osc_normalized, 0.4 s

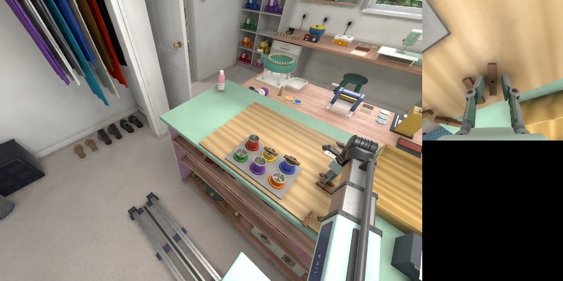R 673 98 36, 0 0 -100, 90 -44 0, 36. Base. Camera 13 225 724, 49 47 -74, 69 -73 0

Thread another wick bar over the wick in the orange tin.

[0.000, 0.001, -0.006, 0.000, 0.000, -0.014, 0.75, 0.000, 0.000, 0.000]
